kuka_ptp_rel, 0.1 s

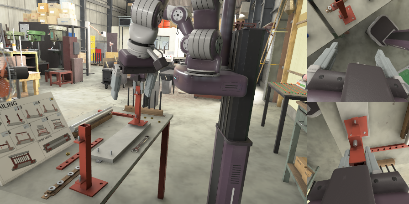R joints 24 27 37 105 -35 13 -64, 346 -348 248, -3 -13 -99, 96 -26 1, 34. L joints 55 7 34 102 25 48 -132, 295 401 394, 17 -30 -94, -85 -53 1, 94. Torso joints 883. Base. Camera 214 1034 527, 3 -97 -24, -100 -4 5

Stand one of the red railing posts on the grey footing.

R: PTP_REL {A1 -0.03, A2 0.11, A3 0.65, A4 -0.52, A5 -0.62, A6 -0.19, A7 0.66}
R: GRIP(24.4)
